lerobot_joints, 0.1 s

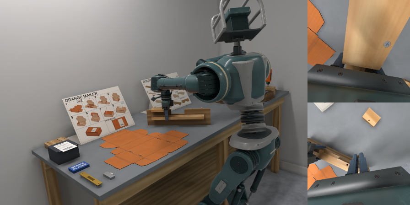R joints 101 51 -98 126 -104 88 -86, 422 -198 193, 31 -12 -94, -33 -94 1, 6. L joints 86 2 -104 58 -86 76 -89, 534 -15 62, 0 -1 -100, 56 -83 0, 58. Torso joints 414. Base. Camera -598 1180 590, 70 -67 -25, -70 -71 -8
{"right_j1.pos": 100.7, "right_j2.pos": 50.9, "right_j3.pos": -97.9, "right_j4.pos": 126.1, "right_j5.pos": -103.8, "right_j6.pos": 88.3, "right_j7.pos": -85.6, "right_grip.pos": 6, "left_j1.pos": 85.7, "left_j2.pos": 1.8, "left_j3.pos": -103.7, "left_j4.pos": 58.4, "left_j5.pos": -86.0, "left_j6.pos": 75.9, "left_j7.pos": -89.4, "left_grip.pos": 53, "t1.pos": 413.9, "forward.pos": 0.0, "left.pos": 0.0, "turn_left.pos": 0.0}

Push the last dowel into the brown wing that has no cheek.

{"right_j1.pos": 99.7, "right_j2.pos": 42.8, "right_j3.pos": -96.6, "right_j4.pos": 126.2, "right_j5.pos": -103.7, "right_j6.pos": 88.8, "right_j7.pos": -81.5, "right_grip.pos": 0, "left_j1.pos": 85.6, "left_j2.pos": 1.7, "left_j3.pos": -103.7, "left_j4.pos": 58.3, "left_j5.pos": -86.2, "left_j6.pos": 75.6, "left_j7.pos": -89.4, "left_grip.pos": 16, "t1.pos": 413.9, "forward.pos": 0.0, "left.pos": -0.1, "turn_left.pos": 0.0}
